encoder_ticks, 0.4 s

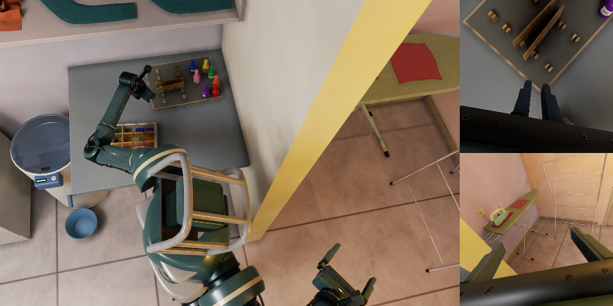R joints 23 66 41 142 -95 90 33, 353 -315 485, 91 24 -33, 24 -97 -5, 110. L joints -46 42 66 95 -113 78 -25, 193 680 92, 37 14 -92, 25 -97 -4, 17. Torso joints 483. Base. Camera -42 -220 1433, 27 33 -91, 85 -52 6
2311,2802,2518,3665,972,3069,2426,110,1524,2524,2803,3126,757,2940,1759,17,483,0,0,2048

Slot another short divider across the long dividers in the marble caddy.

2311,2803,2518,3665,972,3069,2426,110,1621,2723,2666,2870,870,2938,1544,17,483,0,0,2048
